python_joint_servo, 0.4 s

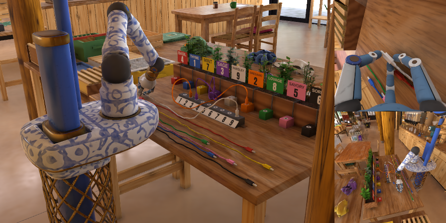R joints -61 56 -30 107 111 52 42, 417 438 849, 3 68 -73, -4 -73 -68, 23, tips 0 -31 146, 11 9 147, -11 6 147. Torso joints 576. Base. Camera -537 -1203 1505, 52 77 -38, 82 -57 -4
arm.servo_j([-1.068, 0.983, -0.524, 1.863, 1.946, 0.914, 0.737])
arm.gripper.move(0.023)
arm.move_thumb(0.000, -0.031, 0.146)
arm.move_index(0.011, 0.009, 0.147)
arm.move_middle(-0.011, 0.006, 0.147)
torso.move(0.576)
base.move(0.000, 0.000, 0.000)

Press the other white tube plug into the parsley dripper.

arm.servo_j([-0.958, 1.051, -0.461, 1.910, 2.138, 1.166, 0.490])
arm.move_thumb(0.000, -0.032, 0.146)
arm.move_index(0.012, 0.004, 0.146)
arm.move_middle(-0.013, 0.008, 0.147)
